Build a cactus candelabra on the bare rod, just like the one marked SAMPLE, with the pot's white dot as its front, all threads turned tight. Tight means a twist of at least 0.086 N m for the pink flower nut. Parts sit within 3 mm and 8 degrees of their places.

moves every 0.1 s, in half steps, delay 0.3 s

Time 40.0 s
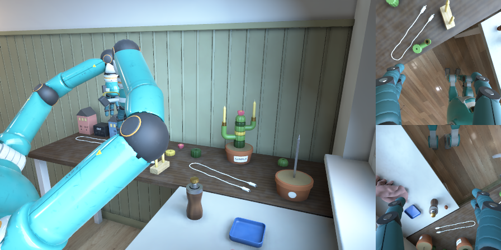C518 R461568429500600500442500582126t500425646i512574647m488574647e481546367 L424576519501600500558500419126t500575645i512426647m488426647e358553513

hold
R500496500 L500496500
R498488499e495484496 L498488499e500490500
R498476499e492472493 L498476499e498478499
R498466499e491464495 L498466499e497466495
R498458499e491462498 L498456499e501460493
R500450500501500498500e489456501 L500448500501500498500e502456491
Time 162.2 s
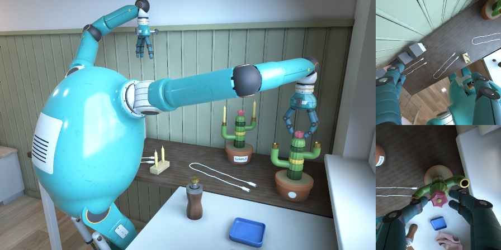C518 R602583484500600500582500443040t500471645i512528647m488528647e541531442 L444519605501600501553500415126t500575645i512426647m488426647e377492612

R501498498501392498500e498496499
R501500498500392500500
R503500500500392500500
R501500498498392499500
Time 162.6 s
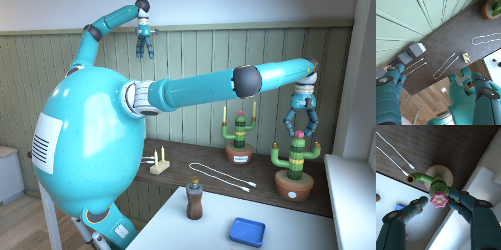C518 R602583484501600500598499519040t500471645i512528647m488528647e541531441 L444519605501600501553500415126t500575645i512426647m488426647e377492612

R501500498498390499500
R503500500498392499500
R502500501500392500500e500498503
R502500501500392500500
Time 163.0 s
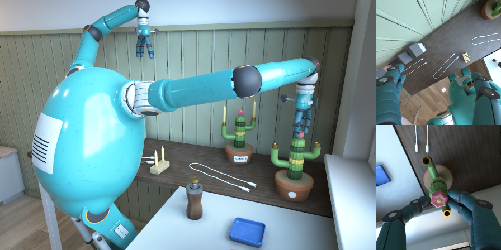C518 R603583483500600501554499584040t500471645i512528647m488528647e541531442 L444519605501600501553500415126t500575645i512426647m488426647e377493612

R502500501498392499500
R502502501498392499500
R500500503500392500500
R500500503500392500500
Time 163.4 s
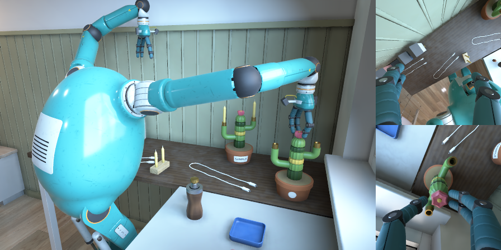C518 R603583483500600501477499597040t500471645i512528647m488528647e541531442 L444519605501600501553500415126t500575645i512426647m488426647e377492612

R500500500498392499500e499496502
R500500500500392497500
R499498502501392498500t500502500i500497500m500498500
R499498502500404500500t500505500i500495500m500495500
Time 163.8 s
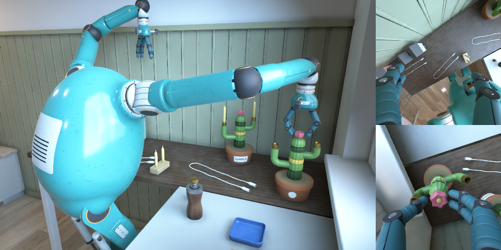C518 R603583484500600501414499551040t500471645i512528647m488528647e542532443 L444519605501600501553500415126t500575645i512426647m488426647e377492612

R500500500498420499500i500495500
R502502501498450499500t500505500i500495500m500495500
R502500501500480500500t500505500i500495500m500495500
R500502500t500505500i500495500m500495500
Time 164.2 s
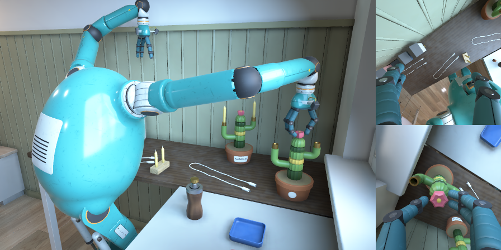C518 R603583484500600501403500476036t500473645i512526647m488526647e541532443 L444519605501600501553500415126t500575645i512426647m488426647e377493612

R500502500500502500500t500505499i500496499m500496499
R500502500500528500500t500514494i500489496m500489496
R500502500500560500500t500521491i500484494m500484494
R501500498500586500500t500518492i500486495m500487495
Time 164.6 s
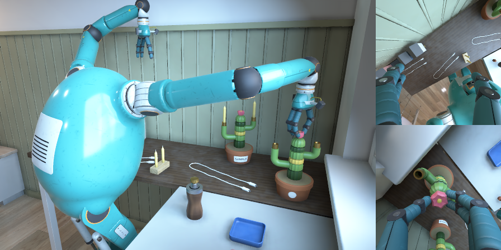C518 R603583484500600501411500454027t500478646i512522647m488522647e542532443 L444519605501600501553500415126t500575645i512426647m488426647e377493612

R501500498502600501500t500519493i500485495m500486496
R500500500502606501500t500518493m500486495e497492500
R498498499500608500500
R498498499500608500500
